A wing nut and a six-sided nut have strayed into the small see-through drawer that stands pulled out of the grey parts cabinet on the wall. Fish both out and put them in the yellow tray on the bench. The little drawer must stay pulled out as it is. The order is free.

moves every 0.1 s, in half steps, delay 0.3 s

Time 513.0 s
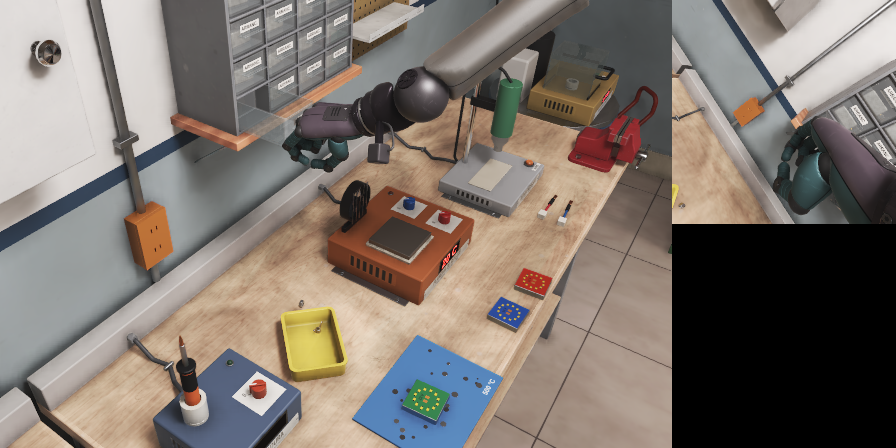C538 R486636469475593528406469517000t518537605i519554607m506544566r490541559l479541554e593539459

R503498499t500500499
Rt501502498i501497498m500500499r500500499l500500499
R503502499i501496498m500500497r500500497l500500498
R503508499m500500497l501500497e498512499
R503520499t500502499m500500497r500500497e498522499
R503530499i500498499m500500498l500501498e498534499
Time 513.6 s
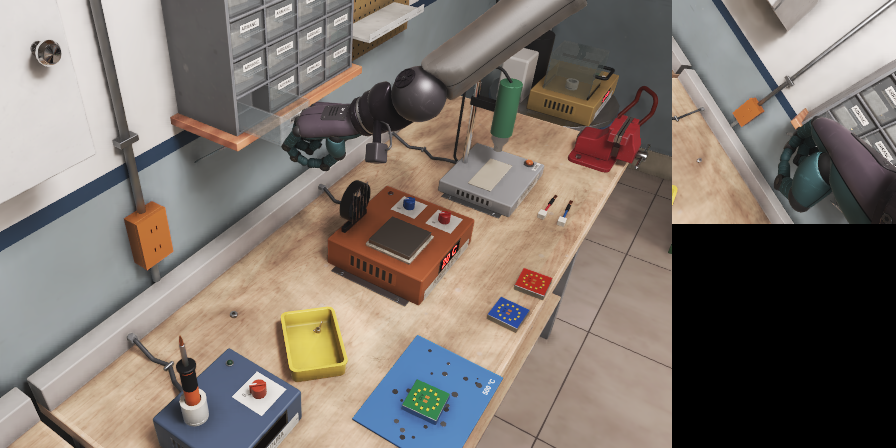C538 R485636469475593528406469517000t518540606i519552608m506543573r490541565l479539559e592539459

R503542499m500501498e498544499
R503552499r500501499l500501499e497554501
R503562499e496564503
R503566499e495568504
R501562498e496564503
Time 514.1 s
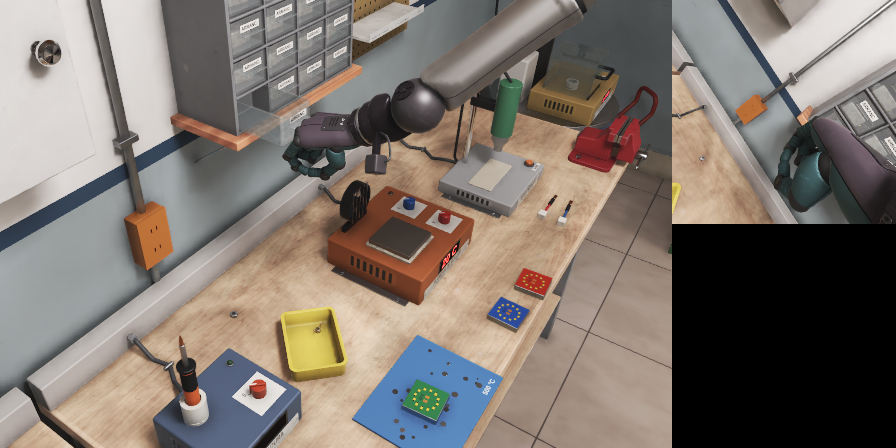C538 R485642469475593528406469517000t518540606i519551608m506544569r490541561l478540556e592544459

R501558498e497560501
R503554499t500502499e498558499
R503556499e498558499
R503556499e499560502
R503556499i500499499e497558501
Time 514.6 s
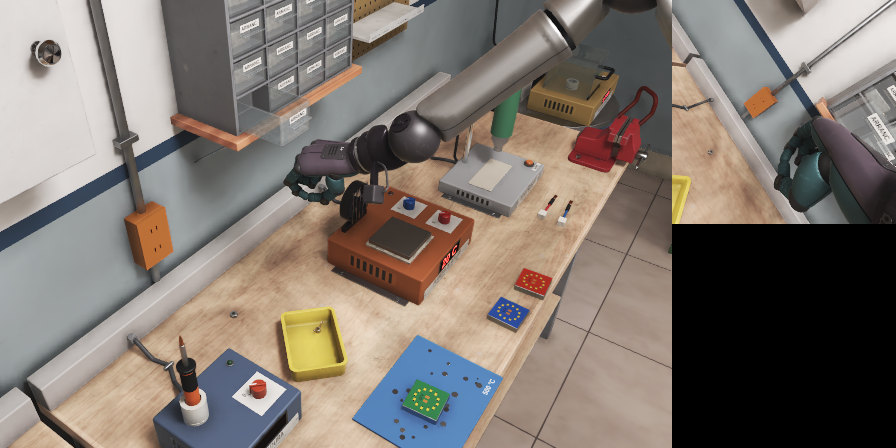C538 R485655469475593528406469517000t518540606i519551608m506544569r490541561l479540555e592556459

R503554499e498556499
R503554499e498558499
R501554498e498558499
R501556498t500501499e497560501
R502554501e497558501
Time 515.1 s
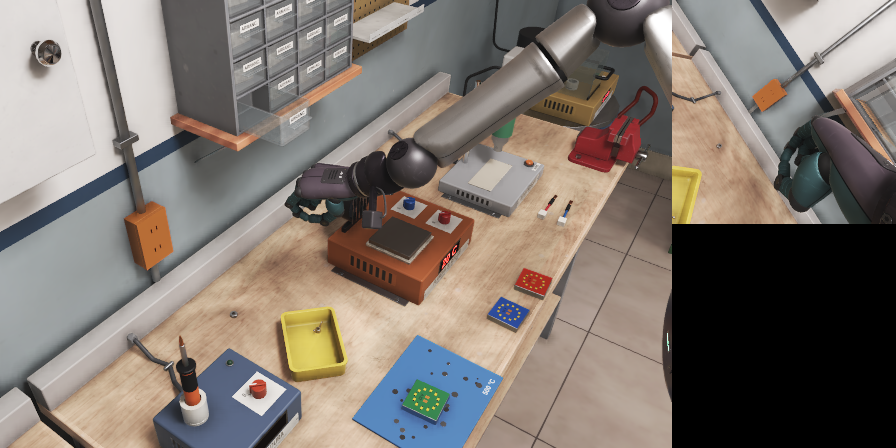C538 R485666469475593528406469517000t517540606i519551608m506544569r490541561l479540555e592567459

R503554499e498556499
R503554499e498558499
R503556499e498558499
R503554499e498558499
R502554501e498556499
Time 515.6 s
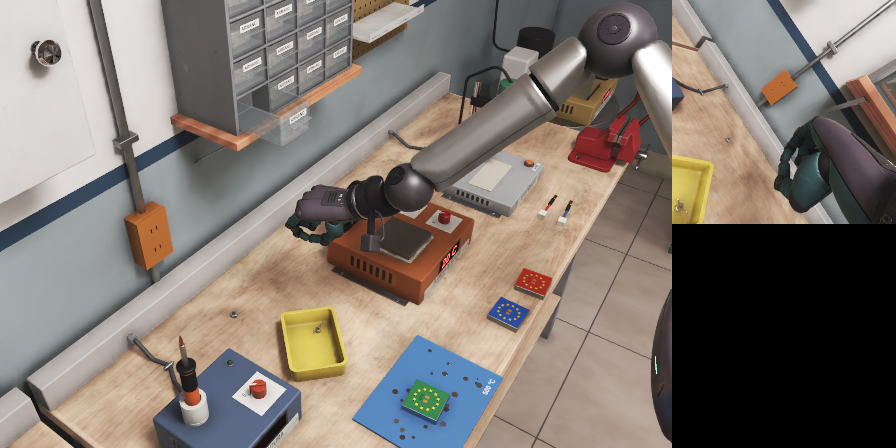C538 R485677469475593528406469517000t517539606i519551608m506544569r490541561l479540555e592578459

R503554499t500502499e498556499
R501554498e498556499
R501554498e498558499
R501556498e498560499
R502558501e498560499
